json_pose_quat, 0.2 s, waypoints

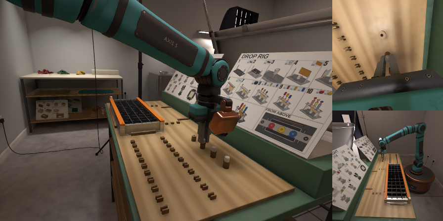R 723 35 47, 0 0 -100, 99 -17 0, 12. Camera 314 -360 299, 52 81 -27, 85 -53 5
{"arm": {"position": [0.723, 0.035, 0.047], "rotation": [0.000, -0.764, -0.645, 0.000], "gripper": 0.012}}

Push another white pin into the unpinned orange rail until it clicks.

{"arm": {"rotation": [0.000, -0.764, -0.645, -0.001], "gripper": 0.000}}
